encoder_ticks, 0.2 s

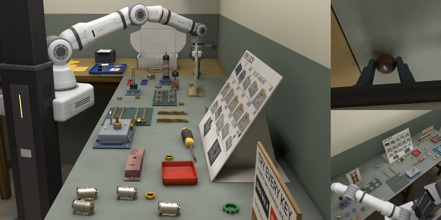R joints 41 65 45 0 70 42, 619 -482 32, 0 0 -100, -99 -13 0, 41. Torso joints 438. Base. Camera -1391 -933 452, 91 28 -29, 30 -95 0
2511,2784,2561,2047,2849,2526,41,438,0,0,2048

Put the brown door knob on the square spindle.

2512,2767,2557,2047,2870,2525,31,438,0,0,2048
